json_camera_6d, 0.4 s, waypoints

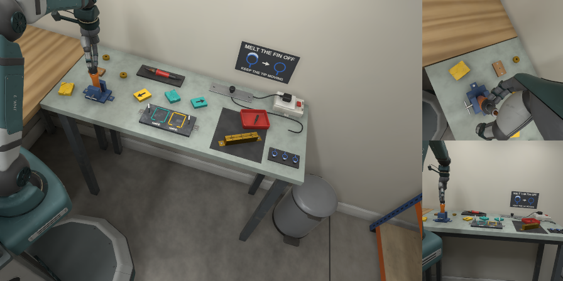R -426 -270 1018, -3 96 28, -19 -28 94, 49, tips 15 16 124, 24 79 125, 7 82 125. Base. Camera 860, 14 -60 -79
{"arm": {"position": [-0.426, -0.270, 1.018], "rotation": [-0.981, 0.024, -0.194, -0.193, -0.283, 0.939], "gripper": 0.049, "thumb": [0.015, 0.016, 0.124], "index": [0.024, 0.079, 0.125], "middle": [0.007, 0.082, 0.125]}, "base": [0.000, 0.000, 0.000]}

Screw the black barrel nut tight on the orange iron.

{"arm": {"position": [-0.432, -0.270, 1.018], "rotation": [-0.683, -0.636, 0.357, 0.485, -0.030, 0.874], "gripper": 0.034, "thumb": [0.015, 0.015, 0.124], "index": [0.024, 0.076, 0.125], "middle": [0.006, 0.072, 0.125]}, "base": [0.000, 0.000, -0.001]}
